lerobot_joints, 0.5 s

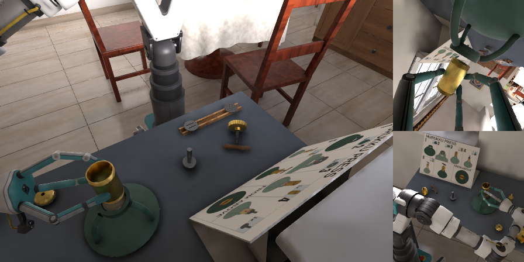R joints 4 69 -21 80 -13 78 -27, 500 -329 162, 26 97 0, -97 26 0, 43, tips 0 -45 200, 15 11 201, -16 11 201. Torso joints 255. Camera 792 -283 560, -59 32 -74, 47 88 2
{"j1.pos": 4.1, "j2.pos": 68.9, "j3.pos": -20.9, "j4.pos": 80.5, "j5.pos": -13.2, "j6.pos": 78.0, "j7.pos": -26.8, "grip.pos": 24, "thumb_x.pos": 0.0, "thumb_y.pos": -45.1, "thumb_z.pos": 200.3, "index_x.pos": 14.8, "index_y.pos": 11.1, "index_z.pos": 200.6, "middle_x.pos": -15.9, "middle_y.pos": 11.2, "middle_z.pos": 200.6, "t1.pos": 254.7}

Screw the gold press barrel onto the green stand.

{"j1.pos": 1.5, "j2.pos": 61.2, "j3.pos": -6.7, "j4.pos": 79.9, "j5.pos": -24.8, "j6.pos": 81.0, "j7.pos": -20.3, "grip.pos": 16, "thumb_x.pos": 0.0, "thumb_y.pos": -25.0, "thumb_z.pos": 196.8, "index_x.pos": 15.2, "index_y.pos": -0.3, "index_z.pos": 196.1, "middle_x.pos": -15.8, "middle_y.pos": -1.4, "middle_z.pos": 196.7, "t1.pos": 255.4}
